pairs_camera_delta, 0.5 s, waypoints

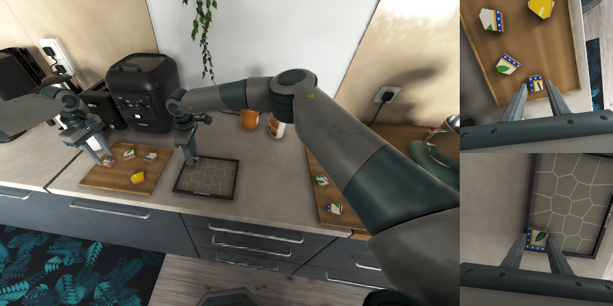R -158 21 751, 0 69 72, -15 71 -68, 46. L -512 17 725, 0 69 72, -26 70 -67, 44. Base. Head -6 46. Camera 586, 0 -69 -72

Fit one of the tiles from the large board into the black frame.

R: position x=+0 y=+0 z=+0 grip=-10 | L: position x=+1 y=+14 z=+16 rotation rx=+0.0 ry=+0.4 rz=+0.3 | base forward=+0 left=+0 turn_left=+0.0 | head pan=+0.1 tilt=+0.0
